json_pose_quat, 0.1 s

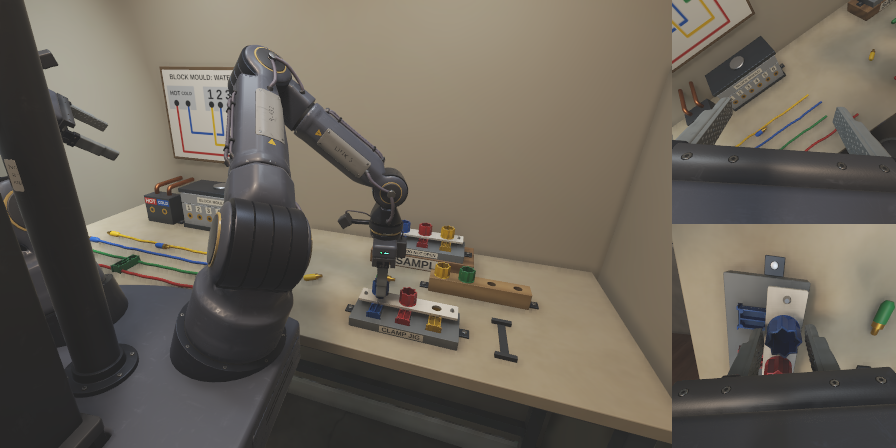R 354 -350 70, 0 1 -100, 100 6 0, 44. L 312 239 368, 74 -37 -56, -63 -69 -37, 110. Base. Camera -327 -375 491, 91 17 -38, 19 -98 2
{"right": {"position": [0.354, -0.350, 0.070], "rotation": [0.002, -0.685, -0.728, -0.002], "gripper": 0.044}, "left": {"position": [0.312, 0.239, 0.368], "rotation": [0.001, 0.791, -0.396, 0.466], "gripper": 0.110}, "base": [0.000, 0.000, 0.000]}

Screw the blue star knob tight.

{"right": {"position": [0.354, -0.349, 0.070], "rotation": [0.001, -0.497, -0.868, -0.002]}, "left": {"position": [0.313, 0.239, 0.368]}}
